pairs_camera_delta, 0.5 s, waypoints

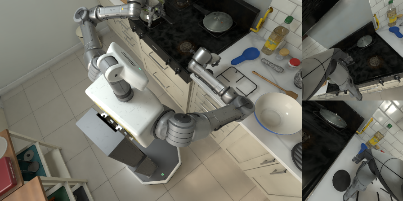R 385 -226 1157, 13 44 89, 83 -54 15, 104, tips 9 -10 133, 26 112 135, 6 113 135, -11 43 73. L 33 -488 1048, 13 44 89, -65 72 -26, 104, tips 9 10 133, 25 -112 135, 6 -113 135, -11 -113 131. Base. Camera 1975, -13 -43 -89

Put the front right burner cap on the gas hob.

R: position x=+4 y=+15 z=+32 rotation rx=-0.3 ry=-0.5 rz=+0.3 grip=-16 thumb thumb_x=+0 thumb_y=+10 thumb_z=+2 index index_x=-1 index_y=-6 index_z=+2 middle middle_x=+0 middle_y=-5 middle_z=+1 ring ring_x=+0 ring_y=+1 ring_z=-3 | L: rotation rx=+0.1 ry=+0.0 rz=+0.0
